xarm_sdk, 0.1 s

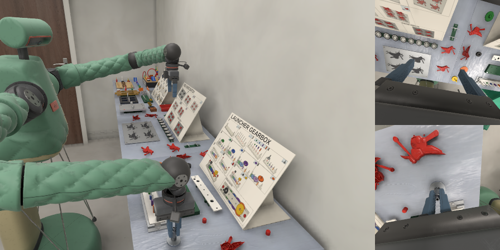R 581 -719 44, 0 0 -100, -100 -3 0, 11. L 730 -24 300, 0 0 -100, 0 -100 0, 110. Base. Camera 452 -1259 613, 27 89 -37, 96 -28 3
right.set_servo_cartesian([581.4, -718.9, 43.7, -180.0, -0.1, -88.1])
right.set_gripper_position(87)
left.set_servo_cartesian([729.5, -24.1, 299.8, -179.8, 0.1, 0.0])
left.set_gripper_position(850)
base.move(0.0, 0.0, 0.0)

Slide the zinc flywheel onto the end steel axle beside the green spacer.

right.set_servo_cartesian([579.2, -705.2, 79.5, -179.9, -0.2, -88.1])
right.set_gripper_position(1)
left.set_servo_cartesian([729.5, -24.0, 299.9, -179.9, 0.1, 0.0])
